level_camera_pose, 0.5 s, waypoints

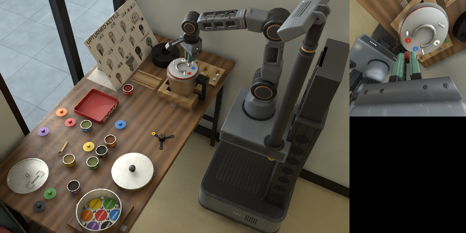R 72 1145 1253, 0 100 0, -53 1 85, 11. Base. Camera 1420, 0 78 62, 100 0 0
R518786563500600500447501585011 B500500500

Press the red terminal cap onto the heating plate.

R518800563500600500447501585000
